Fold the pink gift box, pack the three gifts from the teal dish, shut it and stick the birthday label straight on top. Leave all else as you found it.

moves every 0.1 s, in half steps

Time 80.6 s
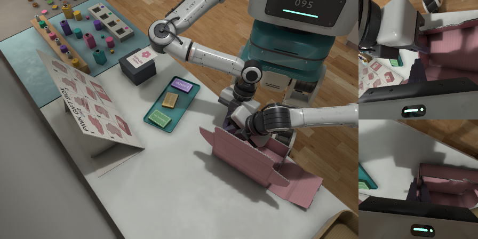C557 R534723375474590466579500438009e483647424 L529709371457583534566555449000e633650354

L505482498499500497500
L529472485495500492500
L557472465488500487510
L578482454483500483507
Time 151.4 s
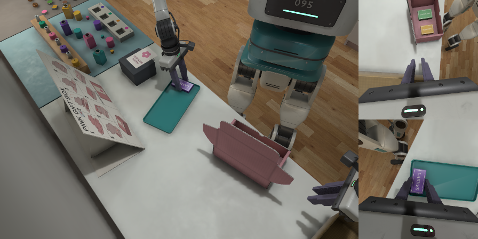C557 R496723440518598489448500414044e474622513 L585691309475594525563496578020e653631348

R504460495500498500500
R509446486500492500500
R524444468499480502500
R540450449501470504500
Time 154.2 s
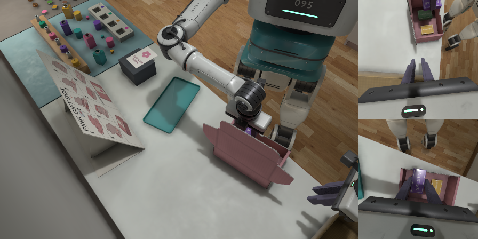C557 R550710370513598516578500438044e492645415 L585691309475594525563496578020e653631348

R500554500
R500548500
R500536500
R499530502500500500510
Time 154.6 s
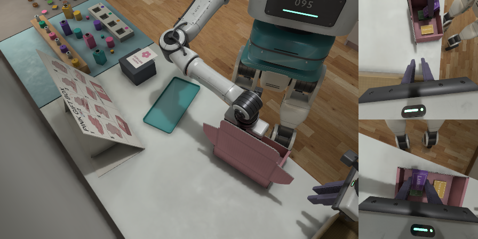C557 R550718370513598516578500438044e492649416 L585691310475594524563496578020e653631348

hold
hold
hold
hold
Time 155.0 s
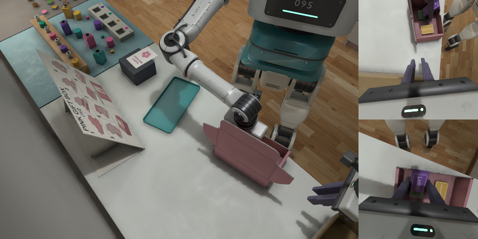C557 R550721370513598516578500438054e493650416 L585691309475594525563496578020e653631348

hold
R501500498
hold
hold
R502490501
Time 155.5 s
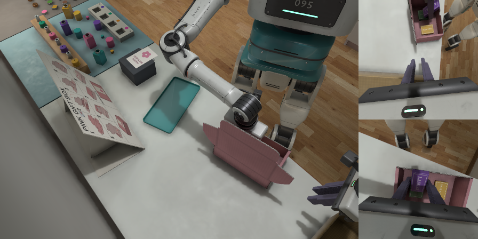C557 R550721370513598516578500438054e493650416 L585691309475594525563496578020e653631348

R502482501
R503480499
R503482499
R503488499
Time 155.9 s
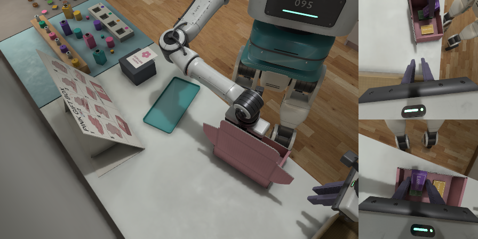C557 R551717369513598516578500438054e492649415 L585691309475594525563496578020e653631348

hold
R500500500
R500500500500500500497
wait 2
R500500500500500500497
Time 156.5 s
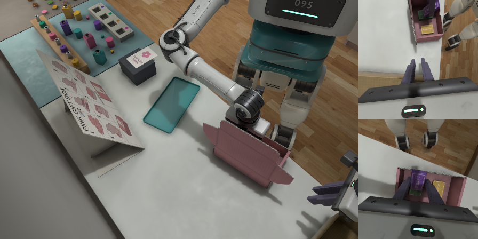C557 R551716369513598516578500438051e493648415 L585691309475594525563496578020e653631348

hold
R500500500500500500497
hold
R500500500500500500497
hold
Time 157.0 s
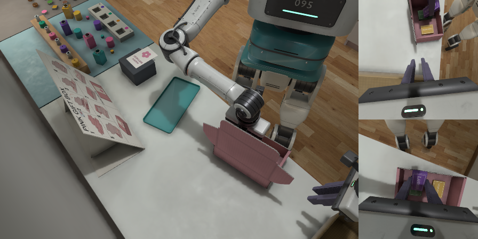C557 R551716369513598516578500438044e493648415 L585691309475594525563496578020e653631348

hold
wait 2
R495500496494500506500
R491498490484500514500
R490500488476500519500
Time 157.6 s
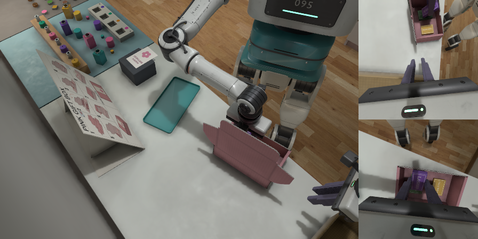C557 R550716368506599508578500438044e492647415 L585691309475594525563496578020e653631348

R488504485472500524500
R486506484470500525500
R488506485470500525500
R490510488470500525500
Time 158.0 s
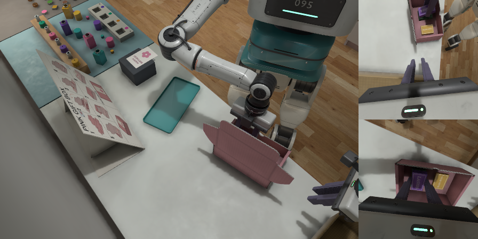C557 R547718365488598484578500438044e492645415 L585691309475594525563496578020e653631348

R493512491470500523500
R496514494475500521500
R497516497481500517500
R498514499488500510500
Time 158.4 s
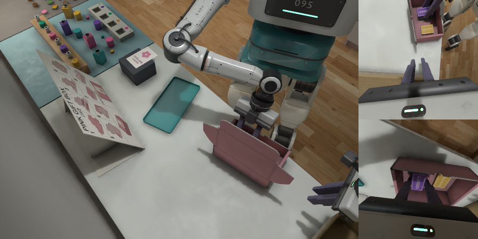C557 R546721364474591467578500438044e494647413 L585691309475594525563496578020e653631348

R500510500497500503510
R500506500500500500500
hold
hold
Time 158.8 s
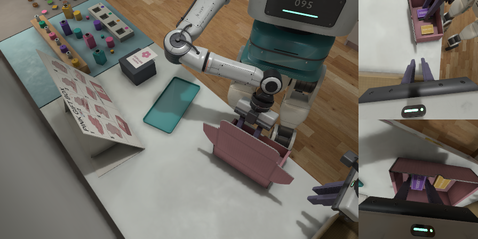C557 R546722364474590466578500438054e495648413 L585691309475594525563496578020e653631348

hold
hold
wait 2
R500484500
R500464500
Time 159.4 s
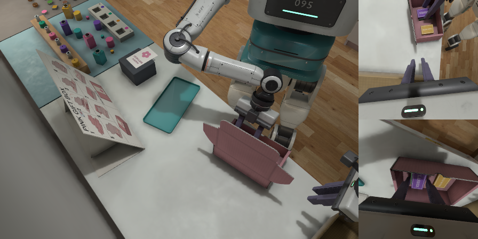C557 R546719364474591467578500438054e495647413 L585691309475594525563496578020e653631348

R494440504499502497500 L497500503
R481426510500508494494 L494500504
R460434522497518486500 L491500507497500501500
R436450534496530477485 L491500507
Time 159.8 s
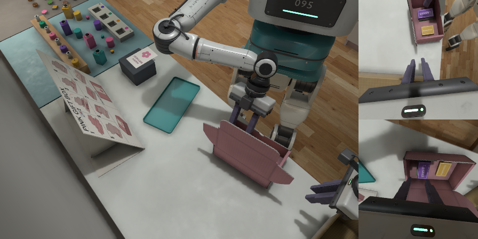C557 R540705367478592467571492430040e488640417 L584691311475594524563497578020e653631348

R419466543494542468500 L491498507
R409480546497552463491 L491498507
R408484541498560459500 L490500509
R416482533501562456492 L493500508
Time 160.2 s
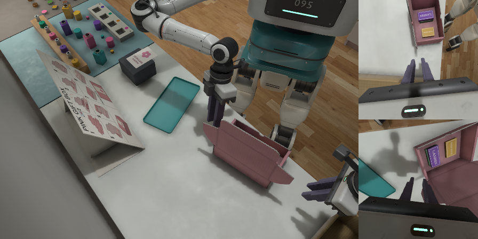C557 R520700376494596471532475409022e470639442 L582691312475594523563497578020e653631348

R430480522503564456500 L493500508
R443480511507564458500 L491500507
R456480499511564459500 L491502507
R468480488513564458500 L491502507
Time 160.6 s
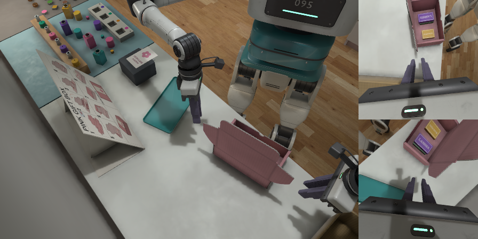C557 R508695377513596476476480405022e464638459 L580691314475594523563497578020e653631348

R484480479516562461500 L493500508
R495480473517556466497 L494500506
R503484474513540475500 L495500502
R505490481507526486500e502492482 L497500503
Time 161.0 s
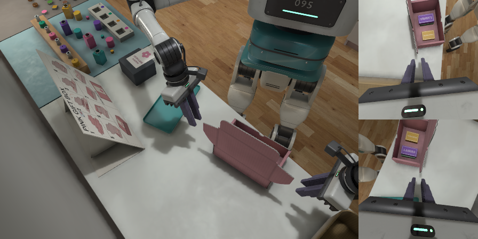C557 R507691372527594480440500420019e465639457 L579691315475594523562497578020e652631348

R503496491505512493500e501494492
hold
hold
hold
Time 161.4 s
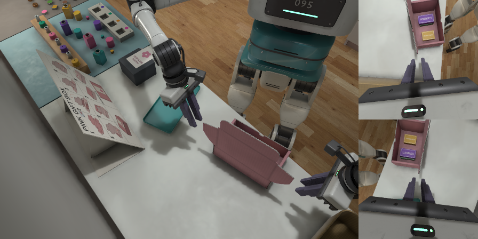C557 R508691371528594480438502422019e465638455 L579691315475594524563497578020e653631348

hold
hold
R506500494 L495500507500498500500
R514500490501500498500 L491500514
R521500484503498499500 L485500518503498499500
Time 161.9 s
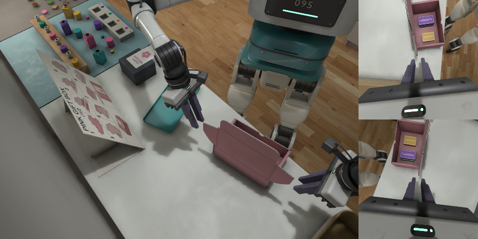C557 R510691370529594481438503422019e466638454 L577691317475594523562497579020e653631348

R526500480503498499500 L479500522503498499497
R527500478 L474500525
R525500479 L475500523
R521500482 L479500518
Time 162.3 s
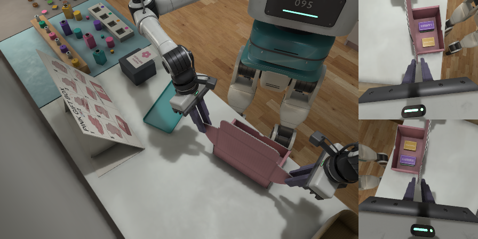C557 R516691366529594482439504421019e468639447 L572691322475594524561496579017e651631348

R516500486 L483500511
R509500493 L491500507
hold
hold
R500500500500500500481 L500500500500500500482
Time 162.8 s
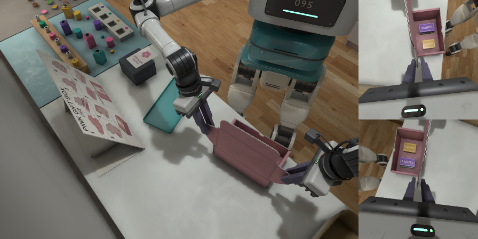C557 R517691364529594482439504421019e469639445 L570691323475594524561496579017e650631348

hold
hold
hold
hold
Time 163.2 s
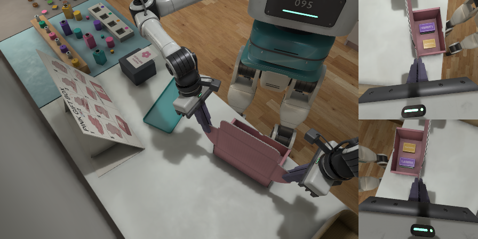C557 R517691364529594482439504421002e469639445 L570691323475594524561496579002e650631348

hold
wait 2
R505498504500518500500 L502500505501482498500
R509498510500540500500 L507498511501460498500
R515498512499556502500 L508498518499444497500
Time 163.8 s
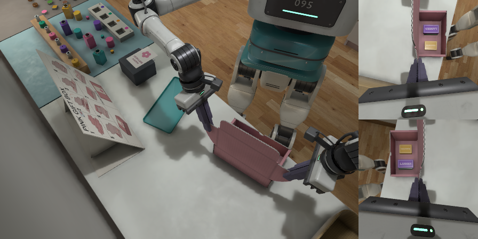C557 R519691366524594477424504435002e468639447 L571691325471594518544496590002e655631348

R519498511501566503500 L508500520499434497500
R523498508502572501500 L506500524501428496500
R523500506502572501500 L504500525501428496500
R523498502501572503500 L498498523499428496500
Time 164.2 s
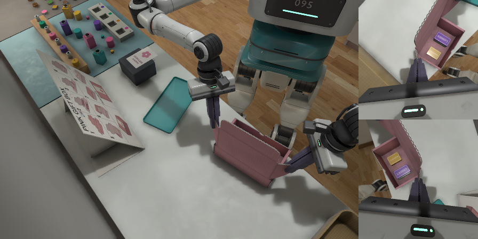C557 R523691368508595469401503484002e468638446 L572691330468595499491498600002e666630350

R523498500501572503500e521494448 L496500524501428496500e499478502
R523500496502572501500e529494438 L492500523501428496500
R524500494501572503500 L490500522501428496500
R521500489501572503500 L486500521501428498500
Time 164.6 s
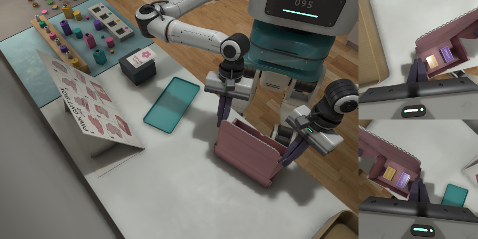C557 R528691367489595471408501539002e475638433 L570691334475595482439499580002e663625349

R519500488501568503500 L485500518501432498500
R514500490502550501500 L487500512501450498500
R506500494500524500500e517482476 L494500506501474498500
R497500501500484500500e484470514 L503500497502516501500
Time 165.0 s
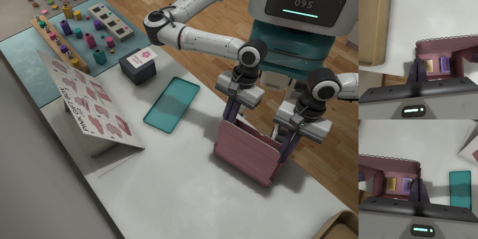C557 R530691366481595476423500563002e482636423 L568691336483595475419501559002e655623348

R487500508499446497500 L510500489504554501500
R481500510499430497500 L512500483504570501500
R480500508496430499500 L511500483503570503500
R482500504496440499500 L508500484503560503500
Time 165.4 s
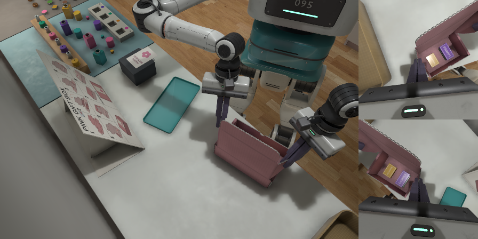C557 R526691368497595469402502518002e473635435 L571691333471595489459498591002e664626349

R487500502498454499516 L506500489502546501516
R491500501498474499500 L502500494502526501500
hold
L500500500500500500500
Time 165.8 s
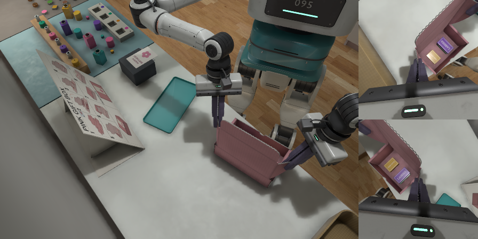C557 R525691368503595469400503501014e470635441 L572691332469595495474497597014e666628350

hold
hold
hold
hold
R498500516500496500500 L516500502500504500500
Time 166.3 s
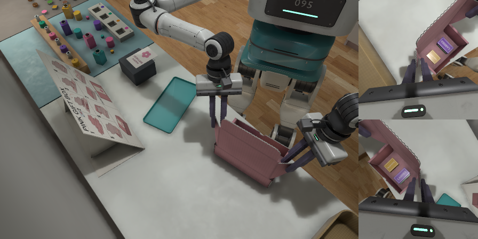C557 R525691368502595468400503501018e470635441 L572691331470595495474497597018e666628350

R495500532500488500505 L533500501500512500505
R488498538500476500500 L541498498502524501500
R483500536500464500520 L539500491502536501520
R477502517499446497500 L522502480501554503500
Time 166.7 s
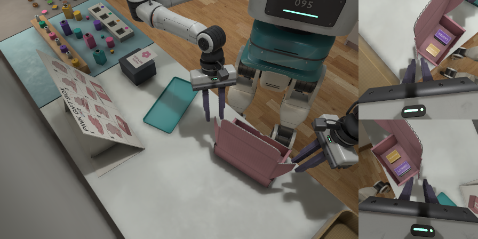C557 R522691375508595469401503484038e466635451 L580691331469595501491497600026e673629351

R471502498499430497513 L504502472501570503525
R466502481499424497500 L488502464501576503500
R465502473499428497508 L480502461501572503508
R470502470498442499500 L478502467501558503500
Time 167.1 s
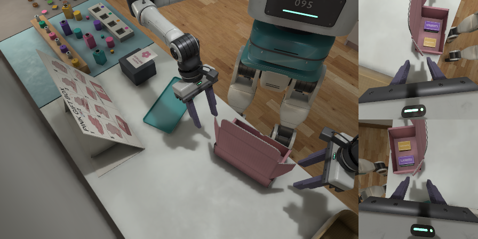C557 R515691372525594477424505435059e465636455 L578691323471594519544495590059e662631349

R477502475498458499500 L479502471500542500500
R488500485498476499500 L487500483498524499500
R496500494 L496500494
hold
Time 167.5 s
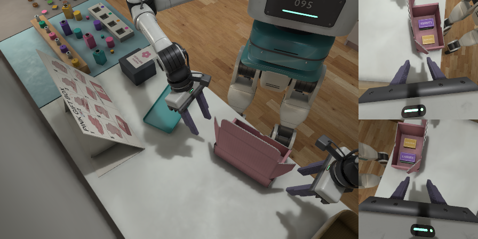C557 R512691369530594482439505421059e466637451 L575691320476594525562495578059e651631348

R500500500499500502500
hold
hold
L501500498
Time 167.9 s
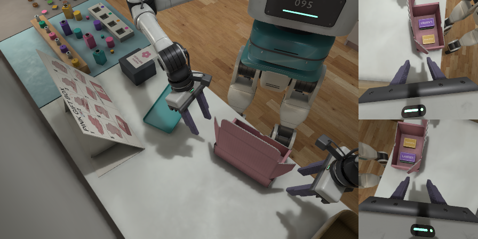C557 R512691369530594482439504421059e466637451 L576691320476594524561495579059e652631348

hold
L499500497
hold
L500500500
hold
R503500499 L497500501
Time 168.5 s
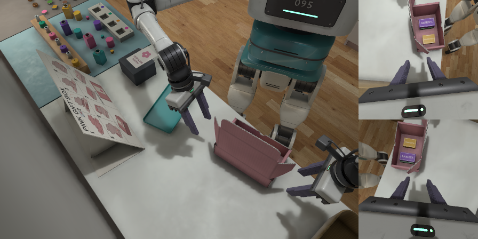C557 R512691369530594482439504421059e466636451 L576691319476594524561495579059e652631348

R510500497500502500500 L491500507499502502500
R517500495 L487500512
R521500495 L489500517
R525500494 L489500524
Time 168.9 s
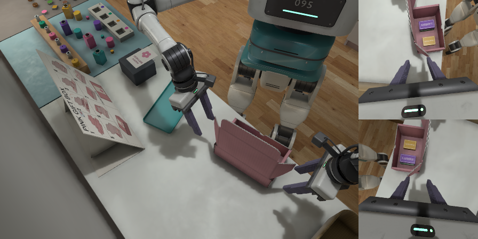C557 R515691368529594481438504422059e467637449 L573691322475594524562496578059e651631348

R532498494 L490500528
R534498493 L487500531e504496499
R531500490 L482500532e498496499
R531500486 L479500529e492498499
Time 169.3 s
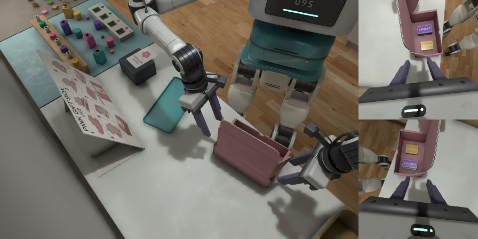C557 R522691366529594481438504421059e468636445 L570691328475594524562496578059e652631348

R530500481 L476500525e485500499
R527500478500500500491 L473500522502500501490e481500500
R526500475 L471500521
R524500475498502499469 L472500520500500500469
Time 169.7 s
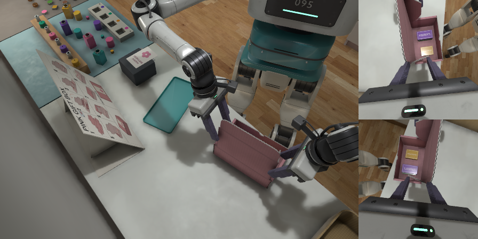C557 R528691362529594482438504421059e471637438 L564691333476594525562496578058e649631348

R522498474 L470498519
R518500475500500500469 L470500513500500500473
R511500474 L471500504
R505500481500500500497 L481500500500500500497
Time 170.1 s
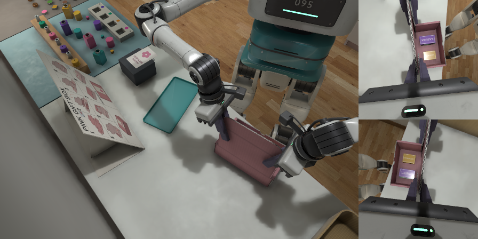C557 R532691356529594482438504422009e475637433 L558691335476594524562496578009e643630349

R502500490 L491500501
hold
L494500504
hold
L494500504501498503500
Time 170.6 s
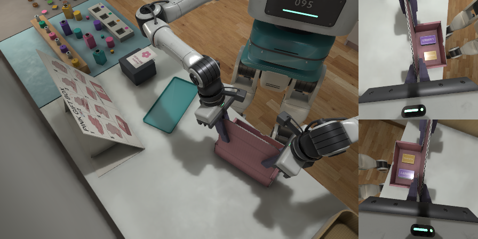C557 R532691356528594482438504422008e475637432 L558691335477594524562496578007e642630349

hold
hold
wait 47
R503500503498500499540
R498500512498500499540
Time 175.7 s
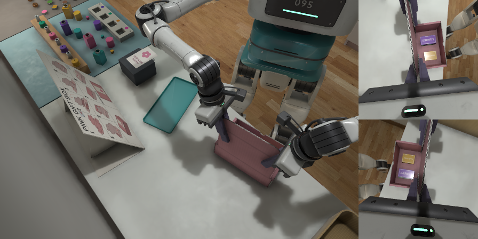C557 R532691356528594482438503421008e475637432 L557691335476594524563496578007e643630349

R492500523499502497540
R484500532499502497540
R473502539500500500540
R469500540
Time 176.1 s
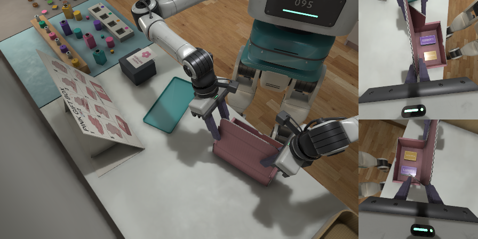C557 R527691363529594481438503422048e471637439 L557691336476594524562496578007e642631349

R465504543502500501480
R466508547502500501470
R481520563
R498528570498496499496 L501500498500500500500
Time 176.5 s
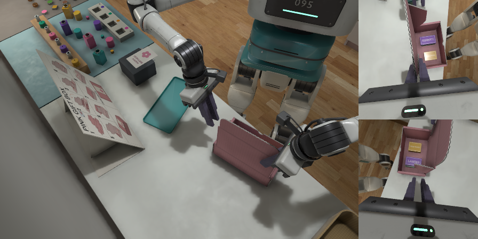C557 R522694375529594481438503422014e466638451 L557691335475594524562496578007e643631349

R510530555492478504500
R517526534486460510496
R523522513480444514500
R523520502477434515500
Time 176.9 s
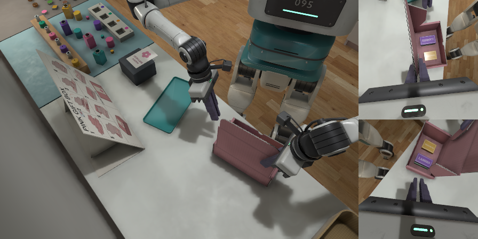C557 R526699381528593478468488406009e465640458 L557691335475594524562496578007e643631349

R524520498475430516500e502506494
R524520498473428516491e501502496
R524518498473426516500
R524518498473426516500
